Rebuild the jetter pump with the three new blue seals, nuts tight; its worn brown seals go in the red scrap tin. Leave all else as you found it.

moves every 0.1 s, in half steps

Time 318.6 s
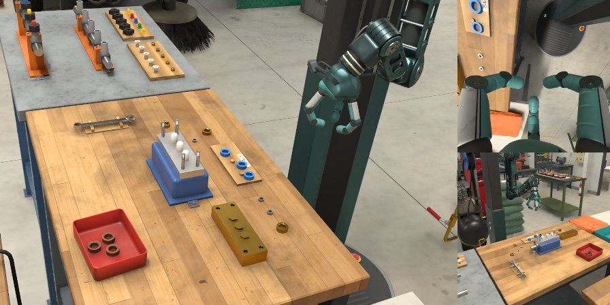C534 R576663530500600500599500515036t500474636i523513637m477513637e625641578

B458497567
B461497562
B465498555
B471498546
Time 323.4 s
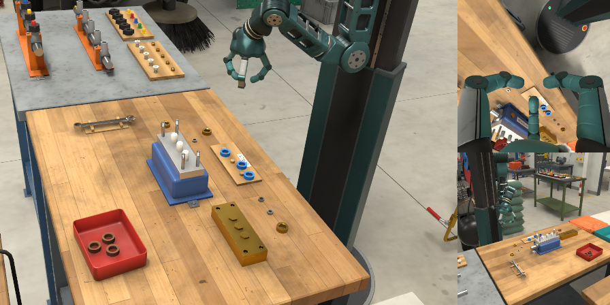C534 R523670586500600501577501436036t500474636i523513637m477513637e593641593

R480544414497482500500
R479544415498482499500
R481546417500482500500
R479550418499482502500
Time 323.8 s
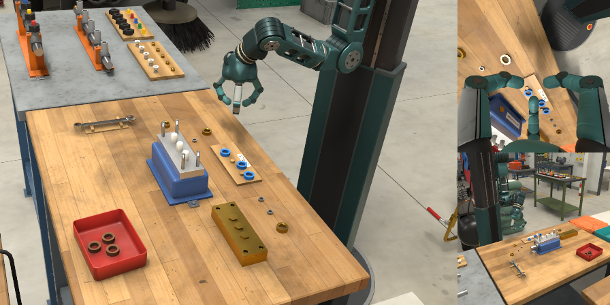C534 R519680568500600501585500447036t500474636i523513637m477513637e588641591

R481552419497484500500
R481550425497484500500
R484548435499486502500
R488544454499490502500
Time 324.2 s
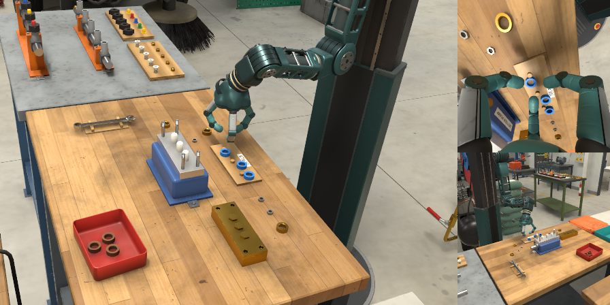C534 R515691551500600501591500458036t500474636i523513637m477513637e581641586

R494534472498494499500
R497518487
R500504497499498502500
hold
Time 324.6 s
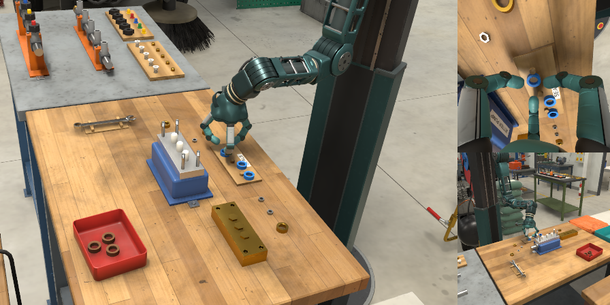C534 R514696547500600500592500461036t500474636i523513637m477513637e580641584

hold
R500506500
R500512500
R499520502
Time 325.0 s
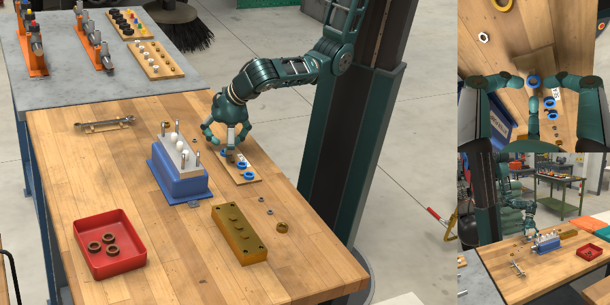C534 R514697548500600500592500461036t500474636i523513637m477513637e580641584

R499524502
R500522500
R500514500
R500506500
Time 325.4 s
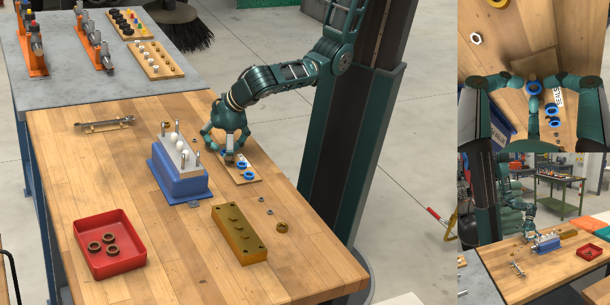C534 R514701548500600500592500461036t500474636i523513637m477513637e580641584

R500502500
hold
hold
Rt500504500i497499500m503498499
Rt500506500i496497500m505497499
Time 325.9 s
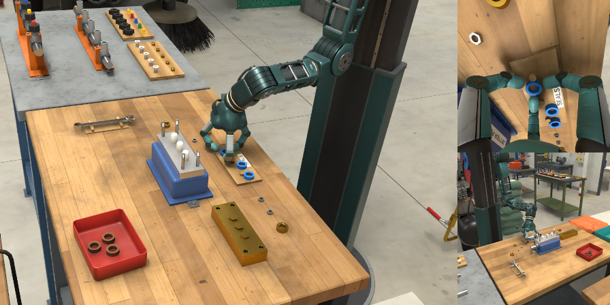C534 R514701548500600500592500461032t500476636i521512637m478512637e580641584

Rm505497500
Rt500504500i496497500m504498500
Rt500503500i496497500m504498500
Rt500503500i495497500m504497500
Rt500501498i496498497m504498497
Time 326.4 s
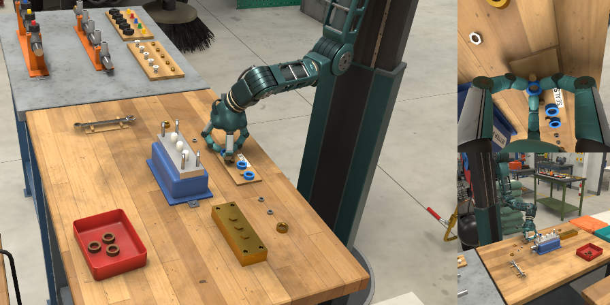C534 R514701548500600500592500461022t500481637i517510637m483510637e580641584

Rt500506495i490494492m511494492
Rt500511491i484491486m517490486
Rt500512492i483490486m517490486
hold
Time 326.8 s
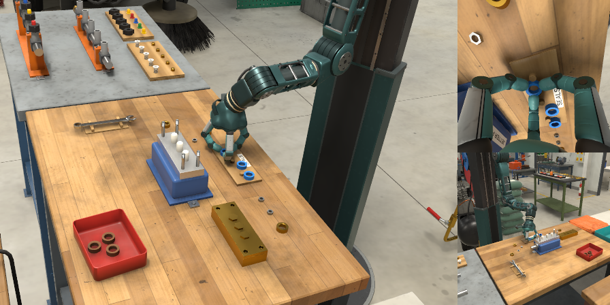C534 R514701548500600500592500461021t500481635i516509636m484509636e580641584

R500496500
R500490500
R500484500t500510494i485491489m515491489
R500482500t500507496i488493492m512493492
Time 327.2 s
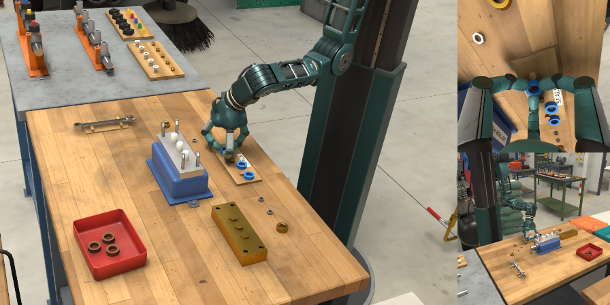C534 R514699548500600500592500461021t500482635i516509636m484509636e580641584

R500480500
R500478500t500507495
R500486500
hold
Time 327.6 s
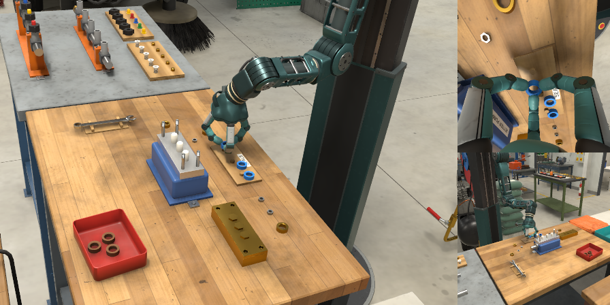C534 R514695548500600500592500461021t500481635i516509636m484509636e580641584

hold
R498482499
R495462493500502500500
R484444482500504500500
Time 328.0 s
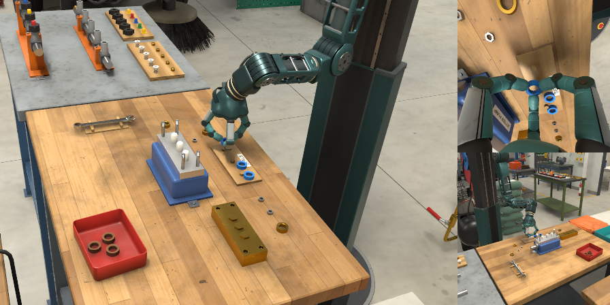C534 R514691547500600500592500460021t500481635i516509636m484509636e579641583

R470436470500506500500
R456436459501508498500
R448444450501510498500
R442450442500512500500
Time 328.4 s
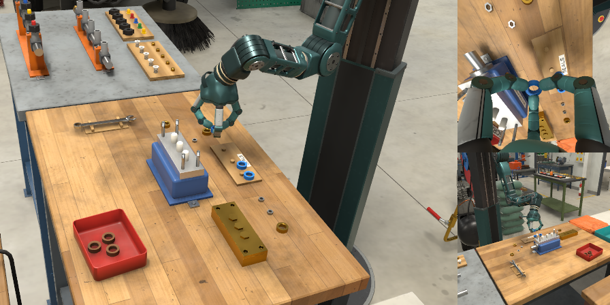C534 R505678539500600500589500455021t500481635i516509636m484509636e568637573

R440458440500512500500
R439468439500512500500
R439476439500512500500
R445488447499512502500i487492490m513492490
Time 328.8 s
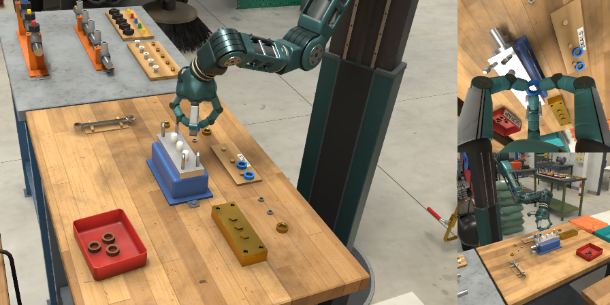C534 R492671525501600500585500447021t500481635i516509636m484509636e554627559

R456502459499510502500t500509494i486491489m515491489
R475518477t500510493i484490487m516490487
R492526491t500511493i483490486m517489486
R501520498t500509494i485491488m515490488
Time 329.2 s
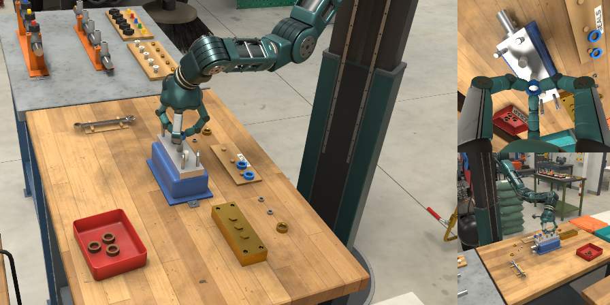C534 R485674519500600500582500443021t500481635i516509636m484509636e548621554

Rt500507496i488493491m512492491
Rm512492491
Rm512492491
Rt500509495i486491489m514491489
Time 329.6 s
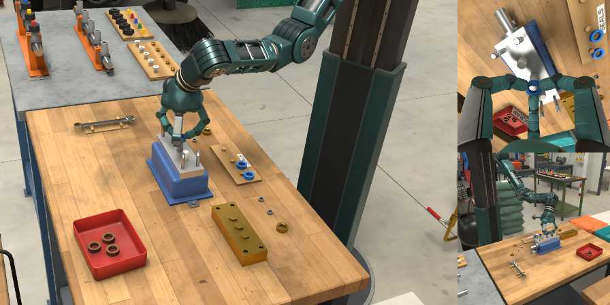C534 R486675519500600500582500443021t500481635i516509636m484509636e548621554

R499504502t500514491i480488483m520487483
R499508502t500514490i479488482m521487482
R499514502m521487482
R499520502m521487482
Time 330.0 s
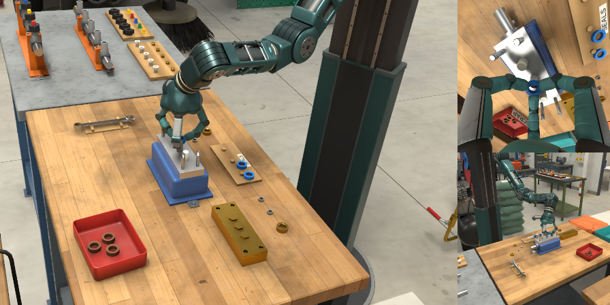C534 R485676519500600500582500443021t500482635i516509636m484509636e548621554

R500524500m521487482
R500526500m521487482
R500532500t500516488i477486478m523485478
R500538500t500518486i474485475m526484475
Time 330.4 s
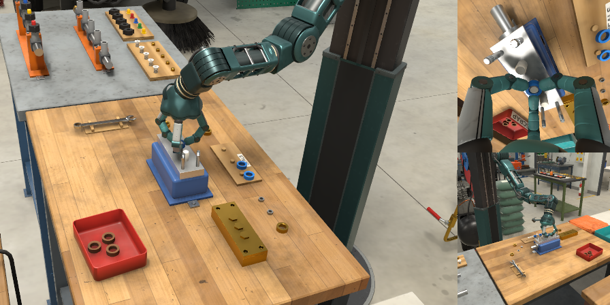C534 R485680519499600499582500443021t500482635i516509635m484509635e548621554

R500538500t500520485i472484472m528483472
R500532500m528483472
R500524500m528483472
Rt500521483
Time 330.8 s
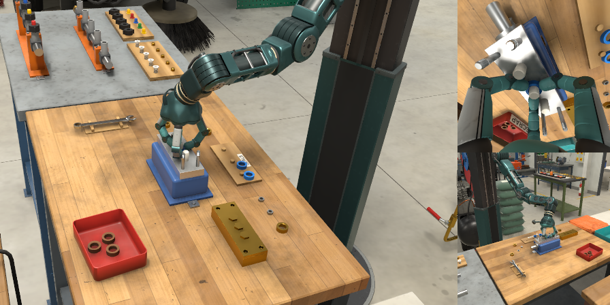C534 R485683519499600499582501443021t500482635i516510635m484509635e548621554

R500512500
R500502500
R500500500
hold
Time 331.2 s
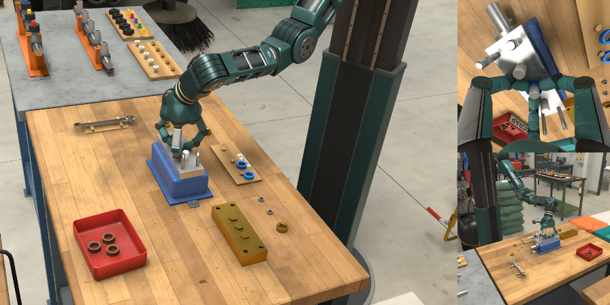C534 R485683519500600500582500443021t500482635i516509636m484509636e548621554

hold
Rt500511493i484490488m517490488
Rt500500499i499500500m501500500
Rt500499500i501500500m499500500
Rt500498500i501501500m499501500
Rt500498500i502501500m498501500
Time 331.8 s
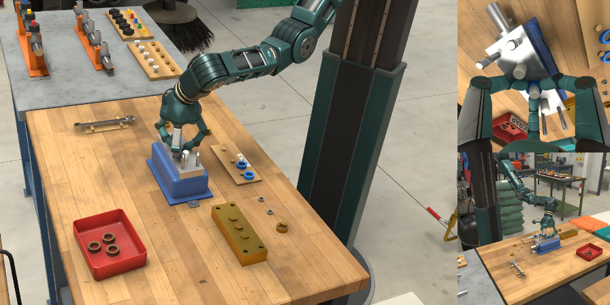C534 R485682519500600500582500443024t500480635i518510636m482510636e548621554

Rt500497500i502501500m498501500
Rt500494500i505503500m495503500
Rt500495501
hold
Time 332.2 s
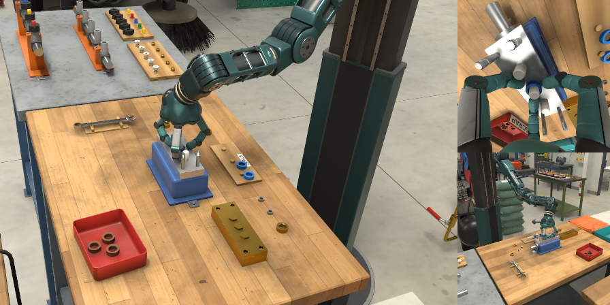C534 R485683519500600500582500443035t500474636i522513636m478513636e548621554

hold
R500488500
R500470500
R503458503500498500500
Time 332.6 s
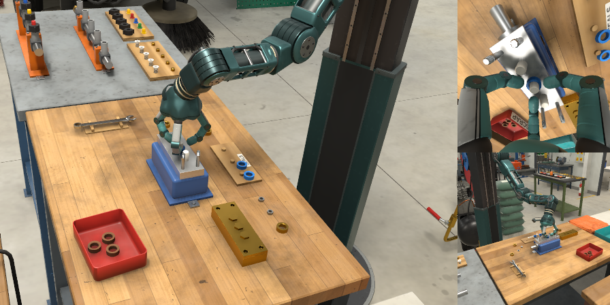C534 R485678519500600500582500443036t500474636i523513636m477513636e548621554

R509454505500492500500
R528466510501478498500
R552490519501460498500
R574516527500444500500
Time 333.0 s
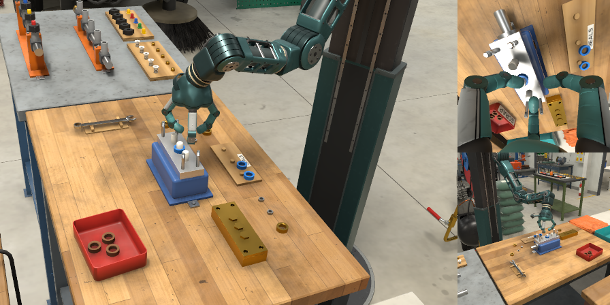C534 R493673522500600500593500463036t500474636i523513636m477513636e554627559

R587534533500434500500
R590546535500430500500
R586554534500430500500
R583558532500434500500
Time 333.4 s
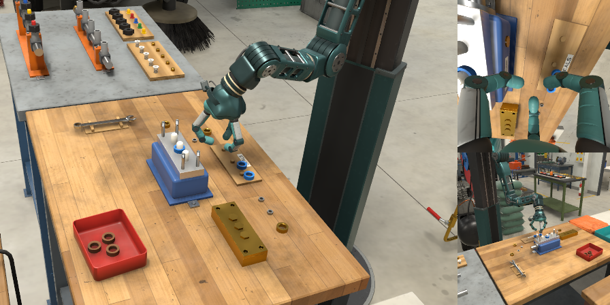C534 R513684530500600500599500514036t500474636i523513636m477513636e573639576

R577560530498438499500
R561556524498450499500
R541546516500468500500
R522530508500482500500
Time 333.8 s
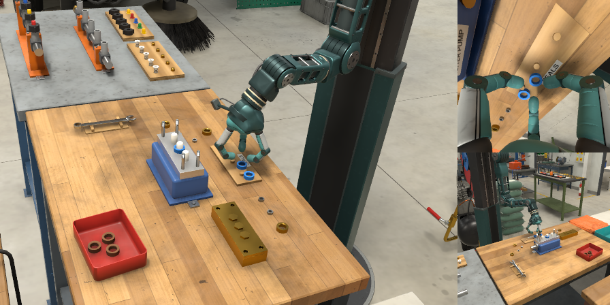C534 R525695534500600500589500545036t500474636i523513636m477513636e586641589

R509514502
R502504501
hold
hold
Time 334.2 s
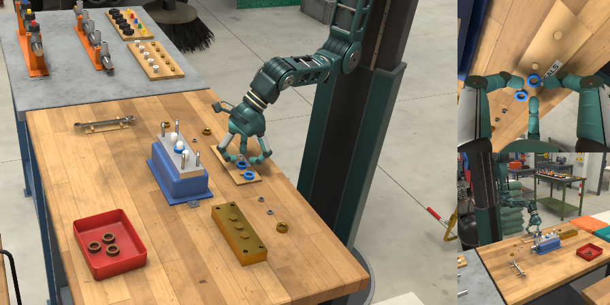C534 R525696535500600500588500547036t500474636i523513636m477513636e587641590

R500506500
R500512500
R500520500
R500524500
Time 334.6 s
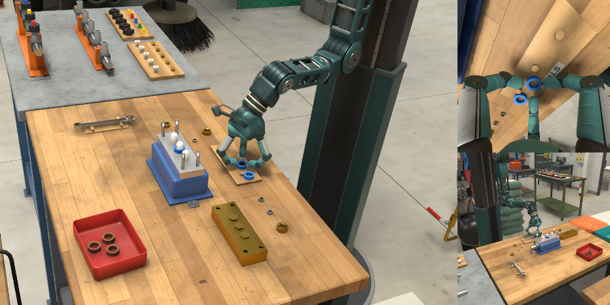C534 R525699535500600500588500547036t500474636i523513636m477513636e587641590

R500522500
R500516500
hold
hold
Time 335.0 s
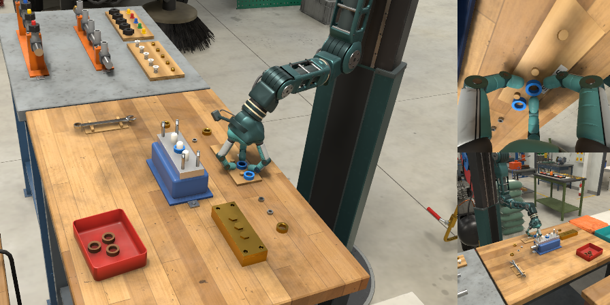C534 R525702535500600500588500547036t500474636i523513636m477513636e587641590

hold
Rt500507500i496498500m504498500
hold
Ri496498500m504498500
Rt500503500i496498500m504498500
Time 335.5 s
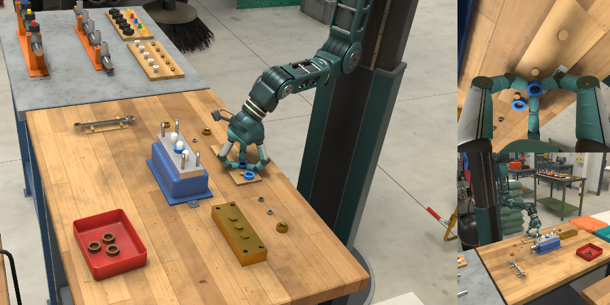C534 R525702535500600500588500547026t500480636i519511636m481511636e587641590

Rt500502500i496498500m504498500
Rt500503500i496498500m504498500
Rt500501499i497498498m503498498
Rt500506495i490494493m510494493
Rt500511491i484491487m516491487
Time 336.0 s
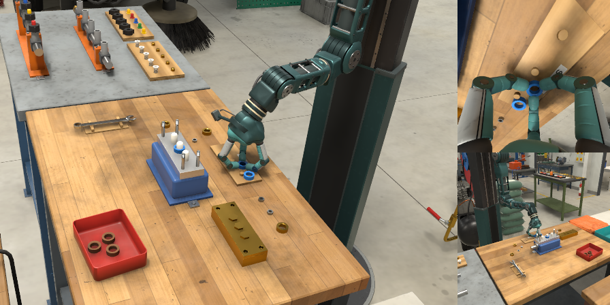C534 R525702535500600500588500547021t500482635i517510636m483510636e587641590

Rt500512491i483490486m517490486
R500498500t500511493
R500492500
R500488500
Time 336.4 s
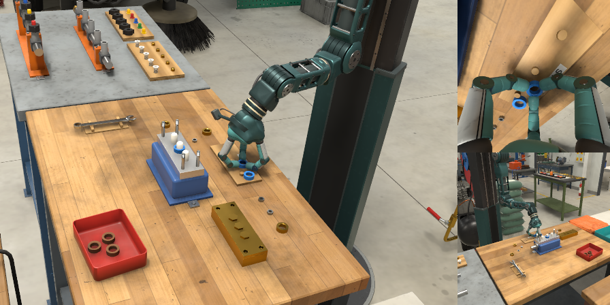C534 R525700535500600500588500547021t500483635i517510636m483510636e587641590

R500484500
R500482500
R500478500
R500482500
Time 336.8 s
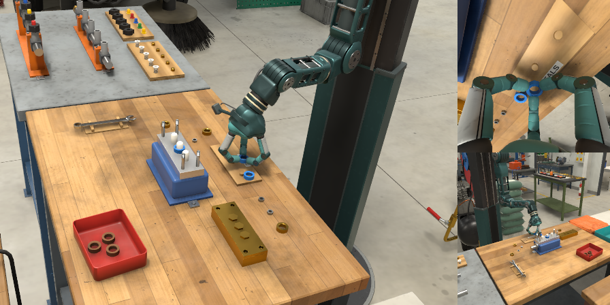C534 R525696535500600500588500547021t500483635i517510636m483510636e587641590

R500490500
hold
hold
hold
R491484495500504500500
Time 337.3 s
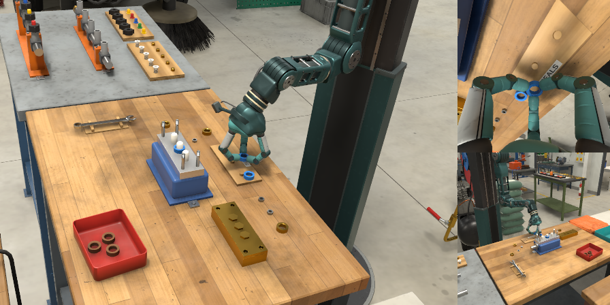C534 R525696535500600500588500547021t500483635i517510636m483510636e587641590

R480466486500508500500
R464452475500516500500
R448444465501524498500
R439442458501530498500
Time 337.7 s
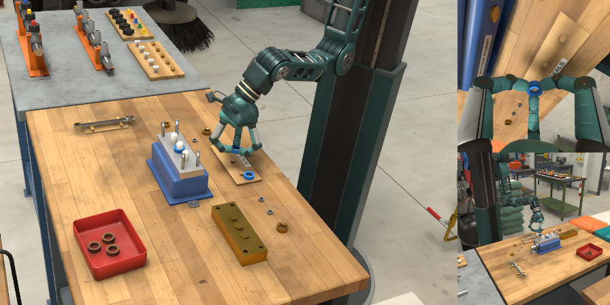C534 R518686530500600500593500536021t500483635i517510636m483510636e580640582

R433442455500532500500
R430444453500532500500
R430448453500534500500
R430456453502534501500
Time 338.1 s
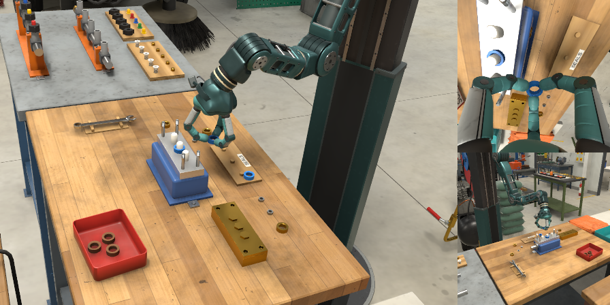C534 R503674520501600500599499511021t500483635i517510636m483510636e564634567

R433466452502532501500
R444484461500528500500
R458504473499520502500
R477522484499512502500
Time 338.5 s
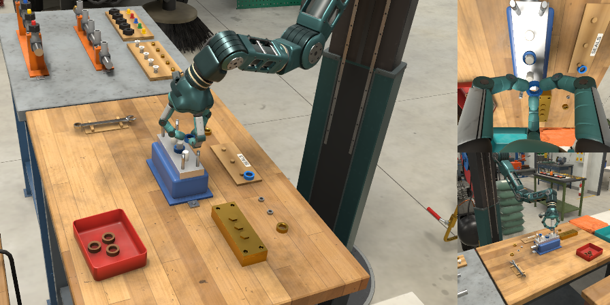C534 R490670511501600500600499491021t500483635i517510636m483510636e553625556

R494530495
R500522500
hold
R500500500
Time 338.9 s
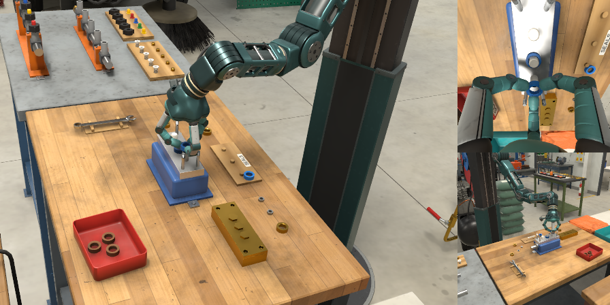C534 R489675510500600500599500489021t500483635i517510636m483510636e553624555

Rt500510494i482490486m518490486
Rt500513491i479488482m521488482
R500504500t500519486i473485473m527484473
R500508500t500520485i472484471m528484471
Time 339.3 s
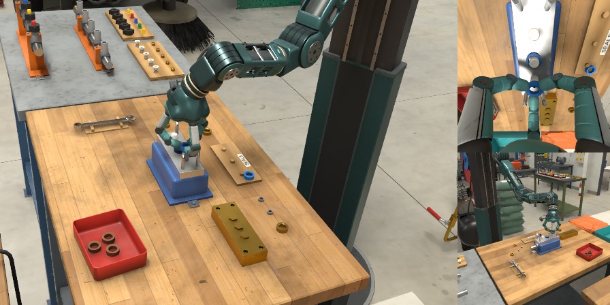C534 R489675510500600500599500489021t500483635i517510636m483510636e553624555

R500514500
R500520500
R500524500
R500526500
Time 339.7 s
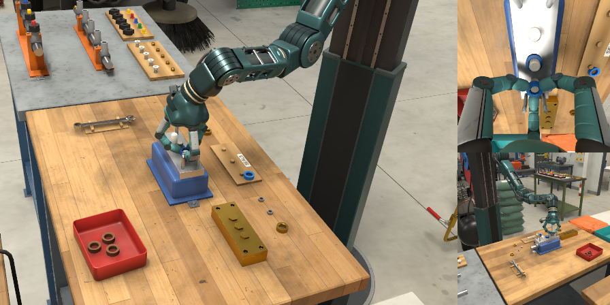C534 R489679510500600500599500489021t500483635i517510636m483510636e553624555

R502532501
R502538501
R500540500
R500534500
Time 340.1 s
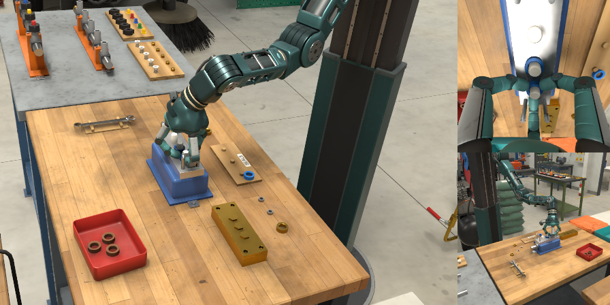C534 R489683510500600499599500489021t500483635i517510635m483510635e553624555

R502526501
R502520501t500520483i472484472m528484472
R502512501
R502502501
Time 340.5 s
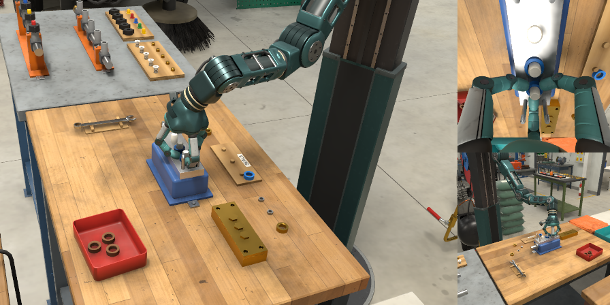C534 R489683510500600499599500489021t500483635i517510635m483510635e553624555

R502500501
hold
hold
Rt500511492i483490488m517490488
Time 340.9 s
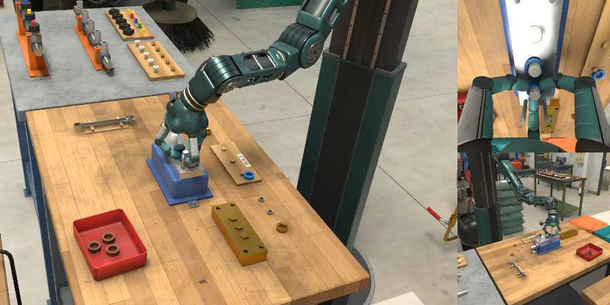C534 R489683510500600500599500489021t500483635i517510636m483510636e553624555

Rt500500499i499500500m501500500
Rt500499500i501500500m499500500
Rt500498500i501501500m499501500
Rt500498500i502501500m498501500
Rt500497500i503501500m498501500
Rt500493500i505503500m495503500
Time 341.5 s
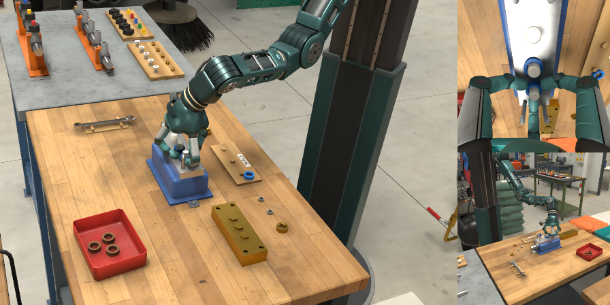C534 R489683510500600500599500489028t500479635i519511636m480511636e553624555

hold
Rt500496500m498501500
Rt500499501
R500490500
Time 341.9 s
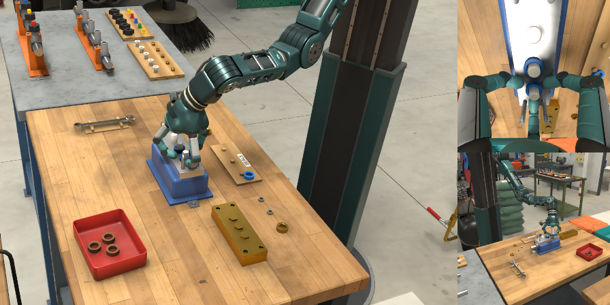C534 R489683510500600500599500489036t500473636i523513636m477513636e553624555

R500472500
R500456500
R503448500500498500500
R515452504500494500500
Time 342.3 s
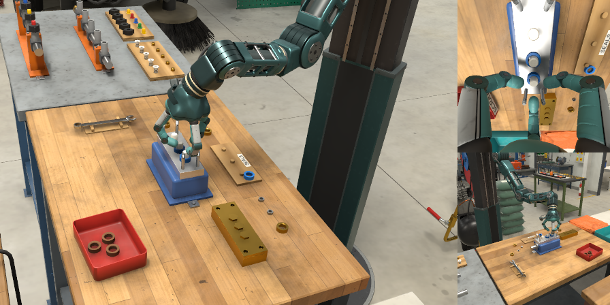C534 R490673510500600500599500490036t500474636i523513636m477513636e553624555

R531464510500486500500
R551486516501476498500
R569510523501468498500
R579532526500464500500
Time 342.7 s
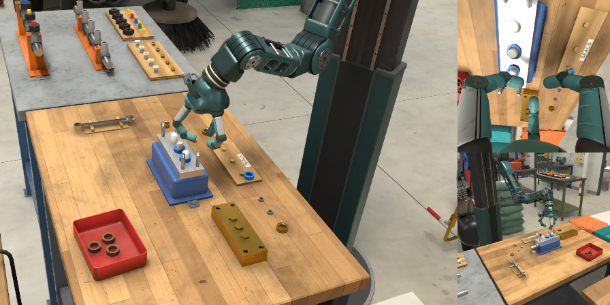C534 R502672515500600500600500509036t500474636i523513636m477513636e561631561

R582546526500462500500
R579554526500462500500
R576558527500464500500
R571560524501468498500
